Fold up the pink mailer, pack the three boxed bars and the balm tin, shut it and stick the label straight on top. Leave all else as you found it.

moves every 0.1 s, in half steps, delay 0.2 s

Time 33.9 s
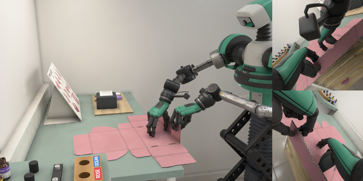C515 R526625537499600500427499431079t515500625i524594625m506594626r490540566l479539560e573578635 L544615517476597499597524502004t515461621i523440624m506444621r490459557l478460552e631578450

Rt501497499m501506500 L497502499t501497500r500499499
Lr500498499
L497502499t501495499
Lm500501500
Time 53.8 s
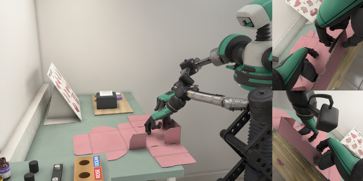C515 R534616558480597488414476454015t516533621i523566624m506560622r490540561l479540555e583572659 L525626532499600498596501473076t514498625i523407626m507408625r490460565l479461559e607571464

R491446505t499494501i500506501m500508502r500500502l500500502
R489450506501494497500t499492502i500509501m500509502l500499502
R483458513506482493500t499491502i500504501m500507502r500500502l500499502
R475468520507470491500t500494501i501503500m500506501r500500502l500500502
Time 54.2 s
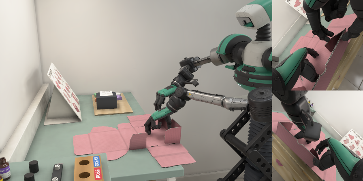C515 R533607559479597488414476454025t515527623i523570624m506565623r491540562l479540556e582569660 L525626532499600498596501473076t514498625i523407626m507408625r490460565l479461559e607571464

R470478522508464488500i501499500
R461486521507464489500r500500502l500500502
R452494520504464494500m500501500
R442504522503462501500e496484501
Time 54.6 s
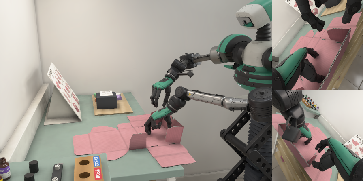C515 R529600563487599490423484438039t514520624i524575625m506573625r491540565l478539558e582562664 L525626532499600498596501473076t514498625i523407626m507408625r490460565l479461559e607571464

R429512522501462504500
R422516521500462504500
R423520518498464505500
R425524516495466510500
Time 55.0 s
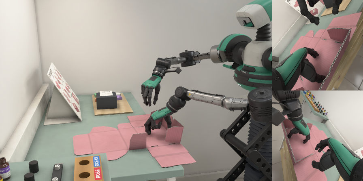C515 R515601568492599490445487418040t515520624i524574625m506574625r491540566l478539559e580559661 L525626532499600498596501473076t514498625i523407626m507408625r490460565l479461559e607571464

R427532515487472518500
R430538513483476523500
R432544513481478524500
R437544509479478525500
